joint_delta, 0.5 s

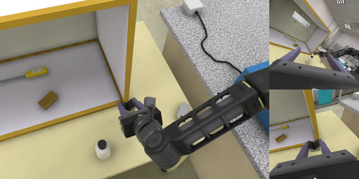R joints -97 -64 -130 140 9 -77 116, 463 -378 102, 66 -44 -61, -55 -83 0, 41. L joints 40 35 7 133 73 66 32, 417 87 265, 36 -93 -7, -83 -36 42, 110. Torso joints 522. Camera 284 -86 771, 25 -45 -86, -82 -57 7

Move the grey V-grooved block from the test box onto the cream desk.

R619492442464390542551490 L500502500499500499499500
